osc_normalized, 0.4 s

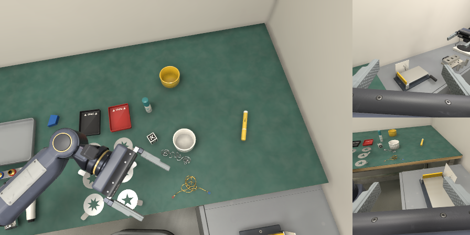R 443 -31 245, -4 93 -36, 100 6 4, 110. L 209 398 333, 88 -45 -14, -46 -89 -3, 110. Camera 294 357 880, -6 37 -93, 100 2 -5

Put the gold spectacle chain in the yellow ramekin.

[0.000, 0.000, 0.000, 0.000, 0.000, 0.000, -1.00, 0.362, 0.055, 0.055, -0.093, -0.101, 0.128, -1.00]
